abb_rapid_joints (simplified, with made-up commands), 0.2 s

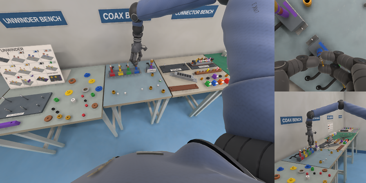R joints 116 25 -122 90 -69 28 17, 840 -141 101, -7 6 -100, -71 69 9, 0, tips 0 -13 158, 15 10 160, -15 6 159. Torso joints 554. Base. Camera 133 -19 565, 63 -11 -77, -18 -98 0
MoveAbsJ [116.2,25.4,-121.8,89.6,-68.7,28.3,16.6], v10, fine, tool0;
g_MoveTo 0.0;
Set_thumb [0.0,-12.9,158.0];
Set_index [15.2,9.9,160.4];
Set_middle [-15.2,5.9,159.1];
Set_torso [553.9];
Set_base [0.0,0.0,0.0];

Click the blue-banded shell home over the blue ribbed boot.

MoveAbsJ [116.2,25.4,-121.8,89.6,-68.7,28.3,16.5], v10, fine, tool0;
Set_thumb [0.0,-12.1,157.2];
Set_index [15.2,8.7,159.1];
Set_middle [-15.2,6.1,159.8];
Set_base [-0.1,0.0,0.0];
